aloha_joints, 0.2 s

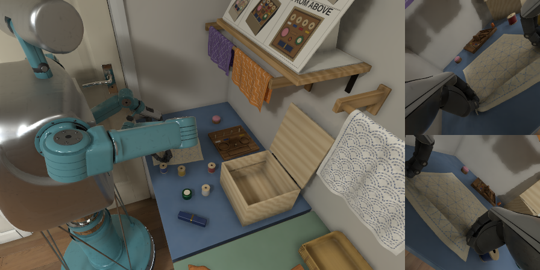R joints 85 0 -123 112 -141 95 -38, 361 -3 12, 1 0 -100, 96 -27 1, 0, tips 16 46 120, 20 55 123, 4 57 123. L joints 3 14 -10 125 12 -78 2, 422 191 21, 1 0 -100, -97 26 -1, 0, tips 15 -46 122, 21 -55 125, 5 -51 123. Torso joints 277. Base. Camera 119 -704 807, 41 63 -67, 85 -53 2
[0.045, 0.237, -0.174, 2.182, 0.209, -1.368, 0.043, 0.00, 0.015, -0.046, 0.122, 0.021, -0.055, 0.125, 0.005, -0.051, 0.123, 1.491, -0.008, -2.142, 1.947, -2.454, 1.660, -0.671, 0.00, 0.016, 0.046, 0.120, 0.020, 0.055, 0.123, 0.004, 0.057, 0.123, 0.277, 0.000, 0.000, 0.000]

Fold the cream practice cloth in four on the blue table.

[0.046, 0.237, -0.174, 2.180, 0.209, -1.368, 0.043, 0.00, 0.020, -0.075, 0.105, 0.020, -0.031, 0.113, 0.005, -0.044, 0.119, 1.490, -0.008, -2.145, 1.944, -2.457, 1.656, -0.671, 0.00, 0.019, 0.065, 0.110, 0.020, 0.040, 0.116, 0.004, 0.051, 0.120, 0.277, 0.000, 0.000, 0.000]
